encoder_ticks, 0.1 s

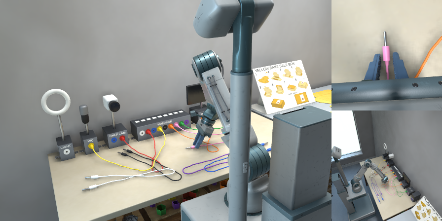R joints -8 35 -35 114 58 58 -141, 516 -53 19, 11 45 -89, 97 -23 1, 22. Torso joints 420. Base. Camera -633 593 703, 86 -37 -35, -41 -91 -6
1956,2444,1653,3349,2705,2711,446,22,420,0,0,2048

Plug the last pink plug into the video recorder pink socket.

1955,2444,1655,3351,2707,2708,446,22,420,0,0,2048
